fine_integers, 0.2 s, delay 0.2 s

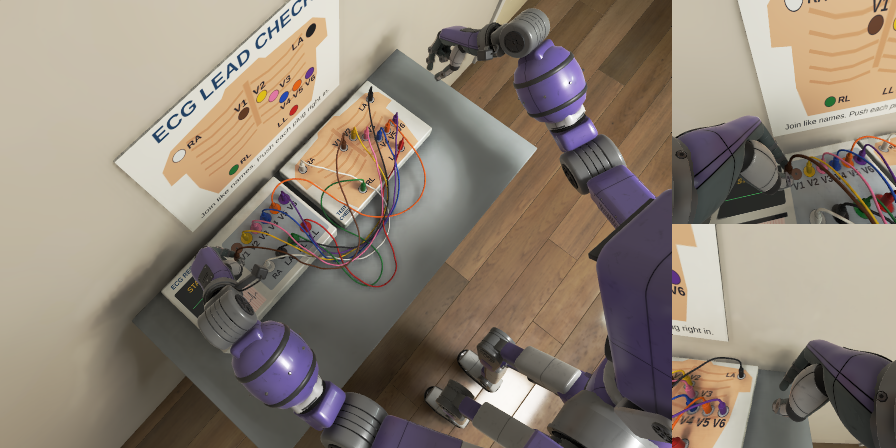R 654 -376 153, 12 35 -93, 96 -30 1, 6, tips 15 32 124, 16 62 125, 6 43 74, -10 40 66. L 692 228 154, 6 -41 -91, -99 -13 0, 0, tips 12 -35 124, 16 -56 126, 6 -45 63, -10 -44 55. Base. Camera 401 243 1054, 20 -21 -96, -75 -66 -1
65407,-37564,15273,-23236,-17145,-4527,563,1453,3195,12450,1556,6195,12520,639,4322,7435,-980,3993,6558,69161,22818,15448,21255,-18573,4636,18,1232,-3525,12443,1592,-5600,12572,633,-4486,6252,-986,-4365,5542,0,0,0

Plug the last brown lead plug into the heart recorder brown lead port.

65394,-37559,15272,-23223,-17143,-4534,515,1468,3203,12451,1496,6108,12507,635,4326,7382,-982,3992,6569,72252,21830,15017,20461,-17784,5948,0,1589,-5423,11758,1910,-3763,11801,629,-4481,6230,-984,-4345,5557,4,5,3
